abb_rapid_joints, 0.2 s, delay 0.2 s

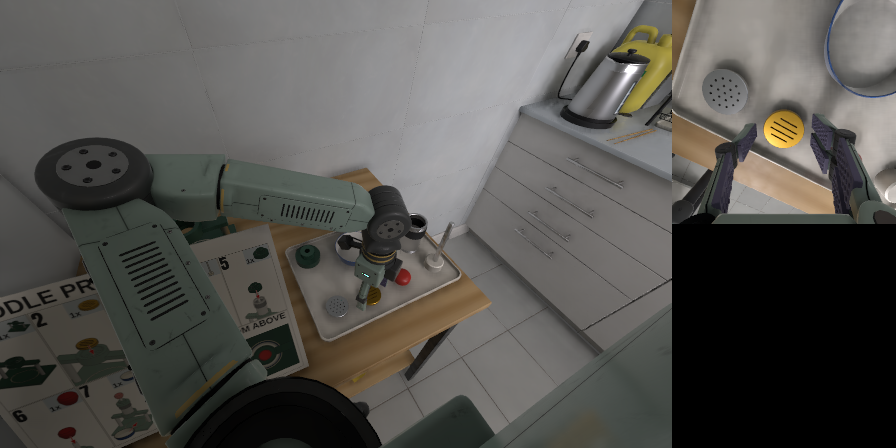R joints -22 109 95 135 80 73 -141, 463 -241 33, 0 0 -100, 49 -87 0, 69. Torso joints 606. Base. Head -26 47. Camera 228 -36 576, 61 -31 -73, -45 -90 0
MoveAbsJ [-21.7,108.8,95.3,135.4,80.1,73.2,-141.0], vmax, fine, tool0;
g_MoveTo 68.5;
Set_torso [606.2];
Set_base [0.0,0.0,0.0];
Set_head [-26.5,46.7];

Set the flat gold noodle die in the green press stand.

MoveAbsJ [-21.7,108.9,95.4,135.4,80.3,73.1,-141.0], vmax, fine, tool0;
g_MoveTo 28.5;
Set_head [-26.3,46.7];
